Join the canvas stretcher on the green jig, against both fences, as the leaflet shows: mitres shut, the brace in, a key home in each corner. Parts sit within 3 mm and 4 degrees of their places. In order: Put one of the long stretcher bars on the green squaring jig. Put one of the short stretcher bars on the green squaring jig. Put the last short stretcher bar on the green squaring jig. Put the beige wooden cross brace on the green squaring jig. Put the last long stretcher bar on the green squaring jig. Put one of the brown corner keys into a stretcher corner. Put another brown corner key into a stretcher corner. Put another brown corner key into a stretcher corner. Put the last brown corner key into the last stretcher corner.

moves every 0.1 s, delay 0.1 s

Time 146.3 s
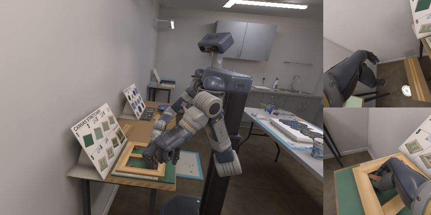C517 R502650447529590467424500435006t515532624i516560625m507544564r490542558l478541552e524610558 L510586370499600500595501532058t515490625i523417625m507417625r490460566l478461559e574598395

Rt501504499i500496499
R501498501t500501500i500499500
Rt500499500i500501500
R501497501t500498500i500502500
R501494501t500498500
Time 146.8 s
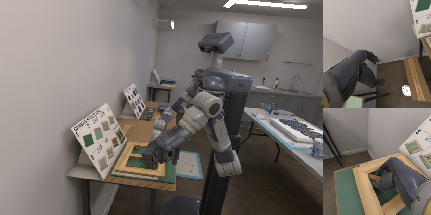C517 R502650447529590467424500435008t515531624i515562626m507544564r490542558l478541552e524610558 L510586370499600500595501532058t515490625i523417625m507417625r490460566l478461559e574598395

R500491502
R498489506501497500500i500502500m500500502r500500501l500499501e491493504
R496488510501494500500r500499504l501498503e488489507
R494492513501489499500m500499507l501498506
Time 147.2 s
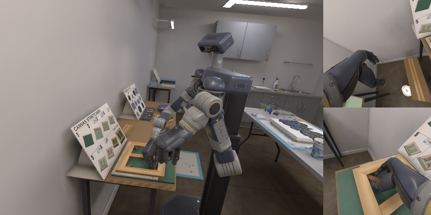C517 R501646448530590468426501433010t515529624i516564626m507544565r490542558l478541552e523609559 L510586370499600500595501532058t515490625i523417625m507417625r490460566l478461559e574598395

R496497514502483498500
R496499514503481498500m500500504r500500502
R497500513503482498500m500500502r500500502l500500502
R497505511502485498500m500500502
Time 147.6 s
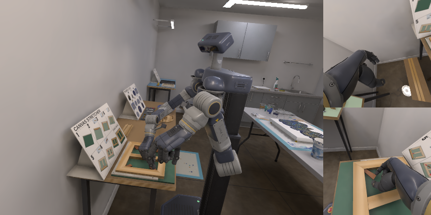C517 R499645454538590480444505417010t515529624i516565626m507543571r490541562l479539558e517603562 L510586370499600500595501532058t515490625i523417625m507417625r490460566l478461559e574598395

R498510508502489499500r500500502l500500502
R500511505m500500502r500500502l500500501
R502509502500498500500m500500502
R502506500r500499502
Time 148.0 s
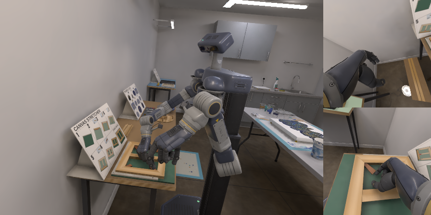C517 R498649457541590487455508411010t515529624i516565626m507543573r490541565l479539560e515601561 L510586370499600500595501532058t515490625i523417625m507417625r490460566l478461559e574598395

R503502499
R503500499
R503499498i499500500
R503498498
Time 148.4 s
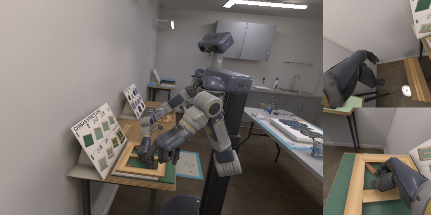C517 R499650457542590487456508411010t515529624i516564625m507543574r491540566l479539560e515602560 L510586370499600500595501532058t515490625i523417625m507417625r490460566l478461559e574598395

R503497498
R504496498
R504497498
R504498497
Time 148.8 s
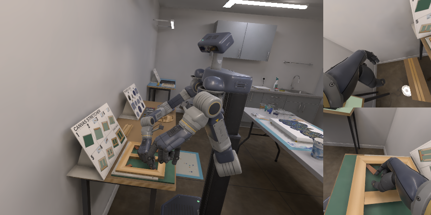C517 R500649455542590487456508411010t515529624i515564626m507543574r491540566l479539560e515602560 L510586370499600500595501532058t515490625i523417625m507417625r490460566l478461559e574598395

R504498497
R503499498
R502499499
R502499500
